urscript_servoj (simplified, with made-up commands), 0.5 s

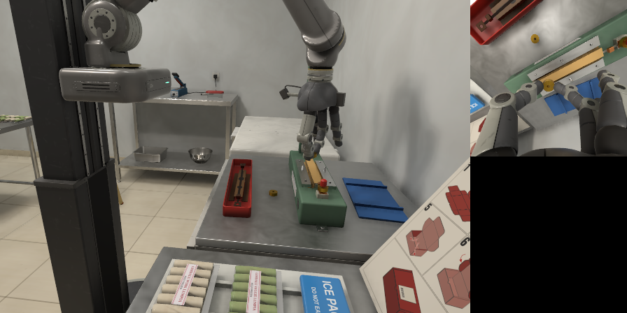R joints -4 39 -12 105 6 42 -88, 601 -44 149, 3 4 -100, 53 85 5, 19, tips 0 -22 176, 30 99 175, 0 20 178, -30 107 171. Torso joints 944. Base. Camera 471 -794 366, -9 94 -32, 99 11 3
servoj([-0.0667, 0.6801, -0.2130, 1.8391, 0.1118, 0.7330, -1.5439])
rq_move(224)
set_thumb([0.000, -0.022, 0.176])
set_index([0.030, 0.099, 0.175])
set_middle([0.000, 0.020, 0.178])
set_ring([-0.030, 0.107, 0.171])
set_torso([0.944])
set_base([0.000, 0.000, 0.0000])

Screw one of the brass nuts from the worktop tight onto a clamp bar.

servoj([0.0345, 0.8072, 0.0115, 1.6275, -0.1382, 0.8548, -2.2463])
rq_move(249)
set_thumb([0.000, -0.016, 0.174])
set_middle([0.000, 0.012, 0.175])
set_ring([-0.030, 0.108, 0.171])
set_base([0.000, 0.000, 0.0001])
